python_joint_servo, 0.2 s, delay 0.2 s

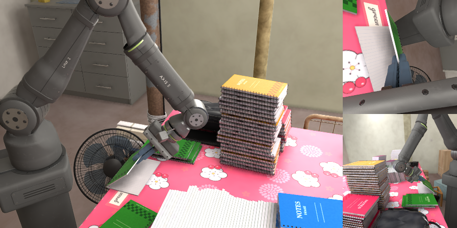R joints 27 47 98 -6 87 -76, 290 -164 67, -74 27 -61, -44 50 75, 2. Camera 14 -957 679, 39 78 -48, 89 -46 -4
arm.servo_j([0.478, 0.817, 1.717, -0.097, 1.513, -1.324])
arm.gripper.move(0.002)

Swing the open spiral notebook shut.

arm.servo_j([0.486, 0.890, 1.676, -0.080, 1.579, -1.368])
arm.gripper.move(0.028)
